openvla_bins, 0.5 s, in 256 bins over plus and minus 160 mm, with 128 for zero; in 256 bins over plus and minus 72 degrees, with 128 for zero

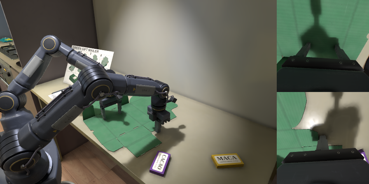R 96 186 908, 3 89 46, 59 36 -73, 0. L -146 126 1029, 2 89 46, -81 29 -52, 86. Base. Camera 599, -2 -89 -46

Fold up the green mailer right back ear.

124 113 125 128 128 128 1 128 128 128 128 128 128 200 128 128 128
